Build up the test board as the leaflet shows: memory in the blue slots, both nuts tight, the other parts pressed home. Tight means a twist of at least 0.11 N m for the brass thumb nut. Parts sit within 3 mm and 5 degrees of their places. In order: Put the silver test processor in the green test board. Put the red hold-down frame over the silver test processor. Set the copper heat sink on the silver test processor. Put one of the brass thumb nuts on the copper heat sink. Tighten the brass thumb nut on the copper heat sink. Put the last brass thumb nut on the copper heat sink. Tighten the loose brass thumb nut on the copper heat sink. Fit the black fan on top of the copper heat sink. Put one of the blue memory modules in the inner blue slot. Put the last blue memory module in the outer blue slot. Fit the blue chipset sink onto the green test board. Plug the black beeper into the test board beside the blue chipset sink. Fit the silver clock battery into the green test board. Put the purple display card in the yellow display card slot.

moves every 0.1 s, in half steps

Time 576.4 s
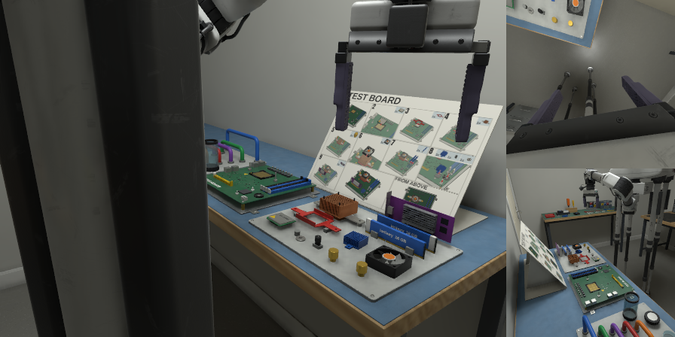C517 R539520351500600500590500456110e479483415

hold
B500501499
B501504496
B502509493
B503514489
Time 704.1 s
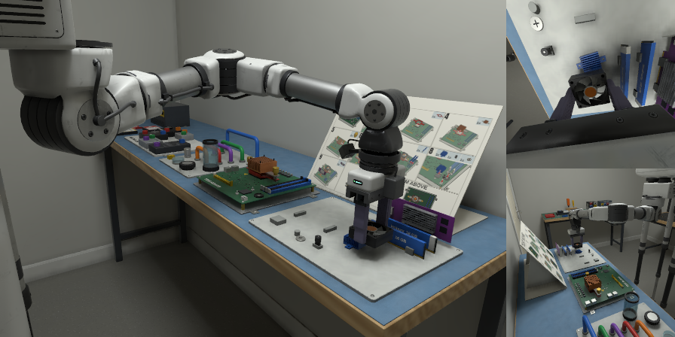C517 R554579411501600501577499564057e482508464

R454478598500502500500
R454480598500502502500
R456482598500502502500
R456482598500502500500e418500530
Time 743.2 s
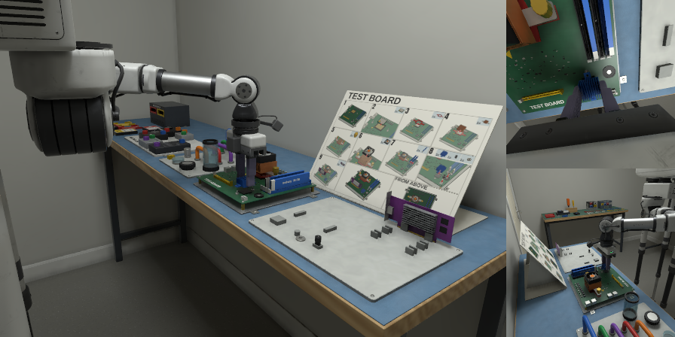C517 R495578476500600500557500418033e405513475

R497506505
hold
hold
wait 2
R500504500
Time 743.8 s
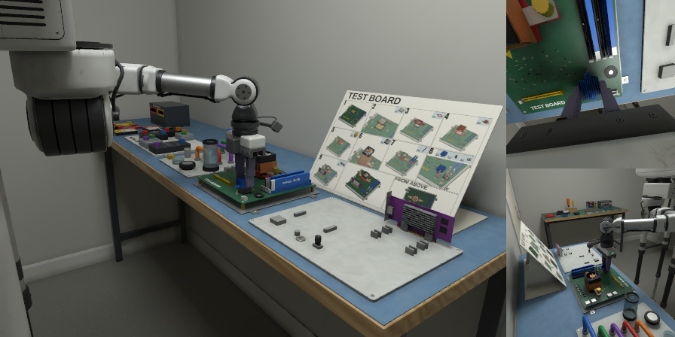C517 R494579476500600500557500418033e405513475

R500508500502500500500
R500510500
R500508498
R500506500
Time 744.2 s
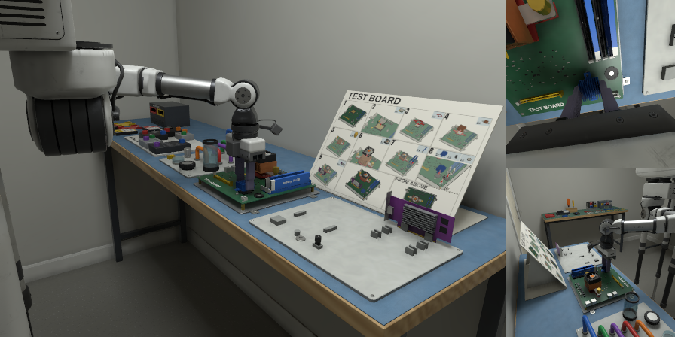C517 R494580476500600501557501418033e405514475

R500506500
R500506500
R500508500
R500512500
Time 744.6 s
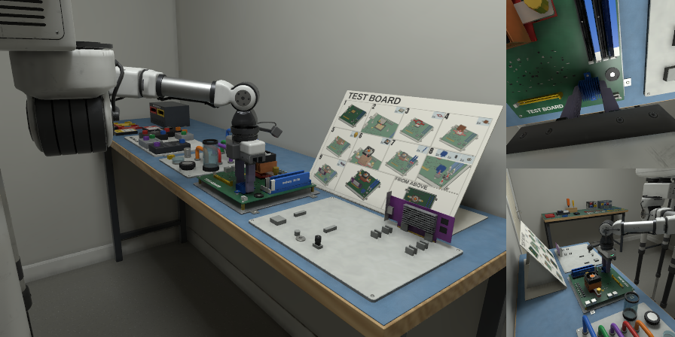C517 R494582476500600501557501418033e405514475

R500516500
R500522500
R500528500
R500528500
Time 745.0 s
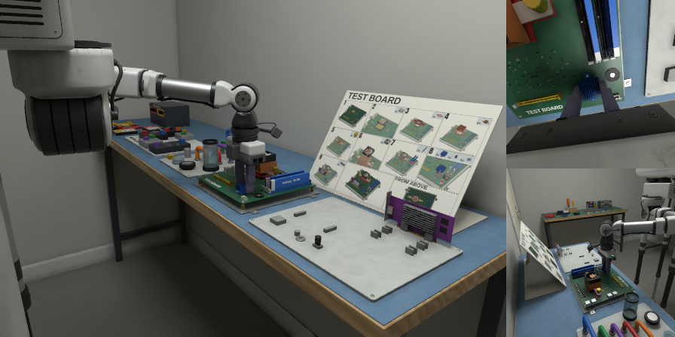C517 R494582476500600501557501418033e405515475

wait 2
R500526500
R500518500
R500510500
R500504500
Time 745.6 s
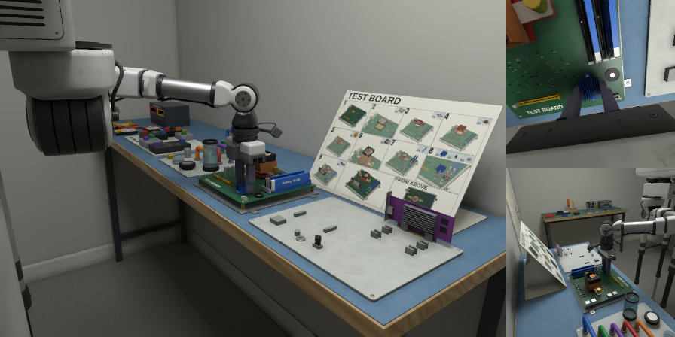C517 R495582476500600501557501418033e405515475

R500498500
hold
R500496500
hold
hold
R500500500
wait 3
R500500500500500500510
hold
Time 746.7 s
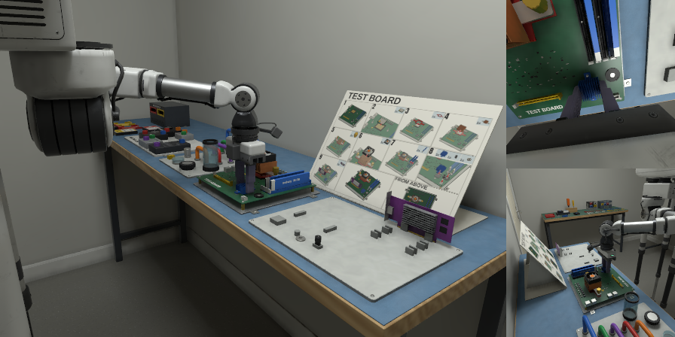C517 R495582476500600501557501418033e405514475

hold
hold
hold
hold
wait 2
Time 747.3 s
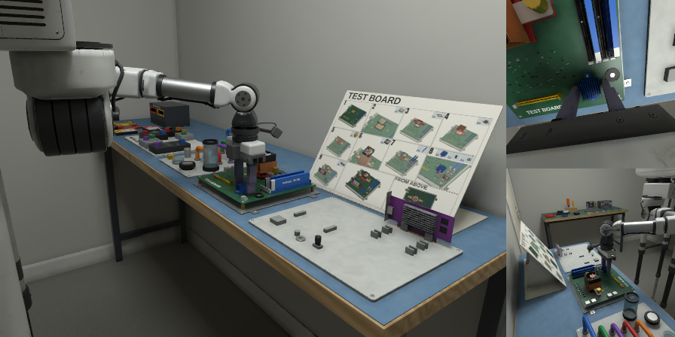C517 R495582476500600501557501418043e405514475

R500486500
R503470495
R515466474
R530470449
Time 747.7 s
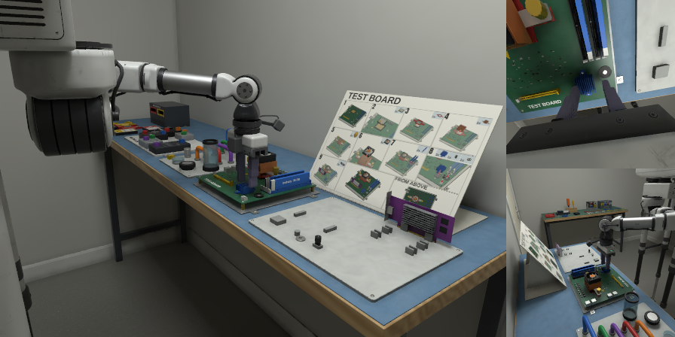C517 R497577472500600501557501418043e406512475

R543480425
R551488413
R554494409
R554498409
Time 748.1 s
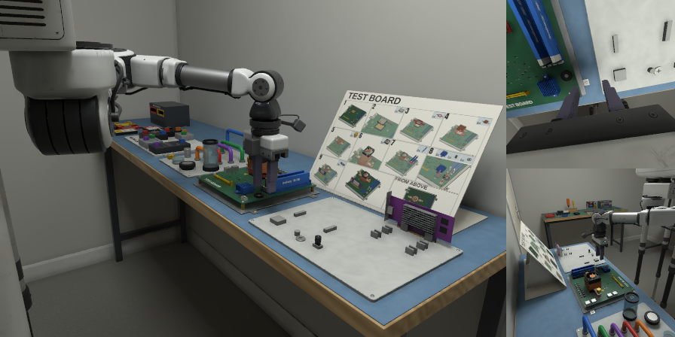C517 R508574454500600502557501418043e419509478

R554500407
R554502409
R554504409
R554506409498500500500
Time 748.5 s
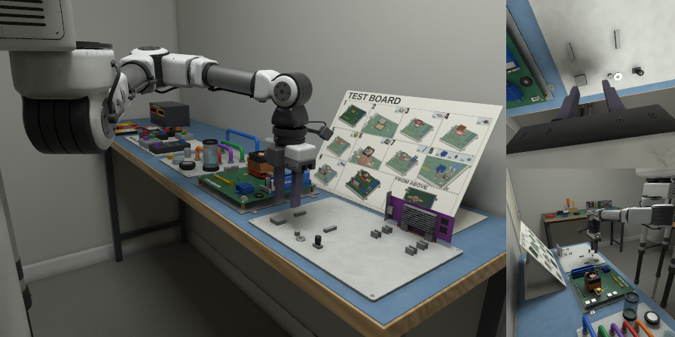C517 R520575434500600501557501418043e440508478

R554510409
R551514413
R544516427
R533516444
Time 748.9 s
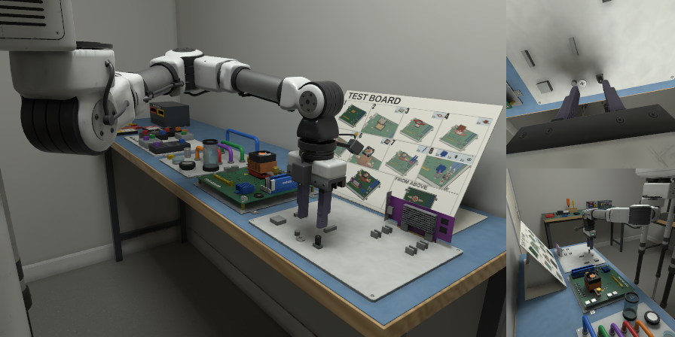C517 R530578417500600501557501418043e460508474

R520516467
R509512486
hold
hold
hold
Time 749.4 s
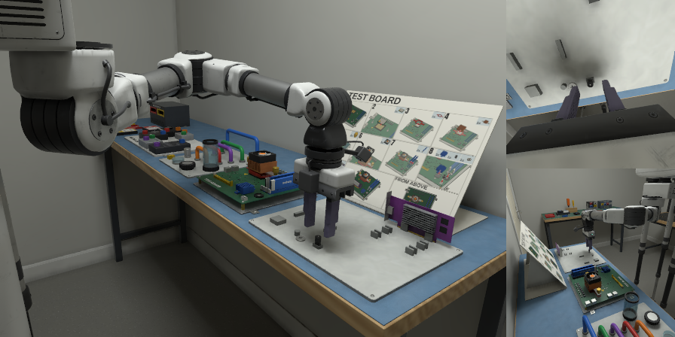C517 R532580414500600501557500418043e465510473

hold
hold
R498514500500500500482
R498526500
R500526500
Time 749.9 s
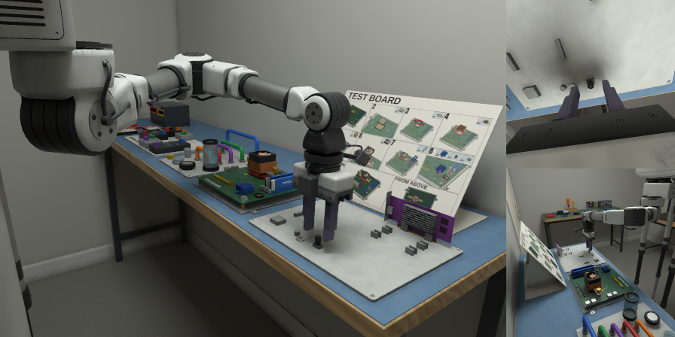C517 R532582414500600501557500418043e466511473

R500520500
hold
hold
R500500500
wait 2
R500500500500500500475
hold
